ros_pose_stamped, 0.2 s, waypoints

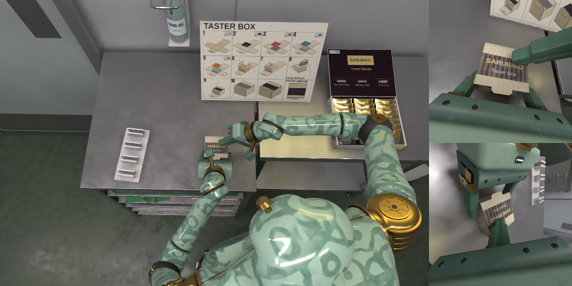R 472 -20 914, 27 66 -70, 25 66 71, 0. L 451 11 865, 68 -30 -66, -40 -91 0, 84. Base. Camera 117 144 1934, 33 -13 -93, -35 -94 0
right_pose: {position: {x: 0.4719, y: -0.0201, z: 0.9137}, orientation: {x: 0.171, y: 0.907, z: 0.378, w: 0.078}}
right_gripper: {position: 0.0000}
left_pose: {position: {x: 0.4513, y: 0.0109, z: 0.8655}, orientation: {x: 0.893, y: -0.189, z: 0.401, w: 0.084}}
left_gripper: {position: 0.0843}
base: {forward: 0.0000, left: 0.0000, turn_left: 0.000}

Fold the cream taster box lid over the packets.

right_pose: {position: {x: 0.4702, y: -0.0192, z: 0.9098}, orientation: {x: 0.171, y: 0.908, z: 0.375, w: 0.073}}
right_gripper: {position: 0.0003}
left_pose: {position: {x: 0.4417, y: 0.0144, z: 0.8695}, orientation: {x: 0.903, y: -0.188, z: 0.378, w: 0.075}}
left_gripper: {position: 0.0840}
base: {forward: 0.0000, left: 0.0001, turn_left: 0.000}
